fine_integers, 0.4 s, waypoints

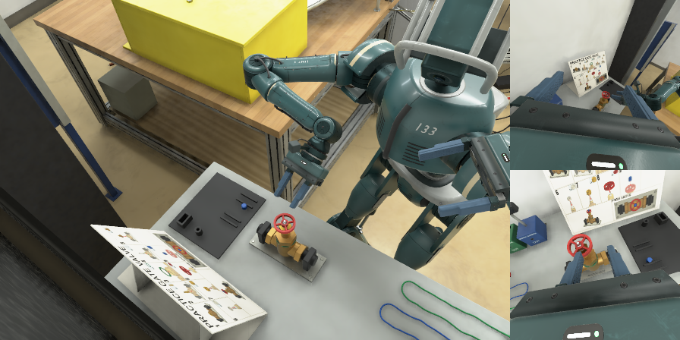R 435 -58 195, 77 22 -60, 28 -96 0, 45. L 297 224 497, 85 -46 -26, -48 -87 -3, 110. Base. Camera 716 440 1077, -23 -56 -79, -87 49 -10
43467,-5757,19523,-26736,-3762,-13438,4473,29736,22408,49721,22129,-6022,17139,11000,0,0,0

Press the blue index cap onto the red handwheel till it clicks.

47377,-16862,10890,-25753,-6466,-12423,3273,29726,22393,49730,22141,-6016,17143,11000,-11,-4,0
